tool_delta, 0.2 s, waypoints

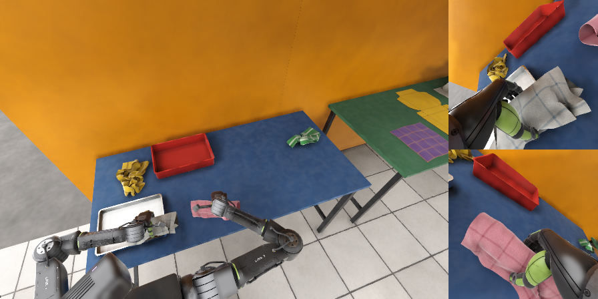R -58 1014 518, -1 100 1, -9 -1 100, 47, tips 18 8 124, 21 74 125, 4 66 127, -12 67 121, -28 68 109. L -373 1031 425, 0 100 0, 23 0 -97, 80, tips 16 3 124, 21 -93 125, 3 -92 125, -13 -90 121, -28 -89 109. Base. Camera 1909, -1 74 67, 100 2 0

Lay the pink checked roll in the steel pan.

R500500499500500500485t499526497i500489498m500488495r500499500l500500500 L500500499500500500485t499475501i500512501m500509499r500504500l500500500 B500505499
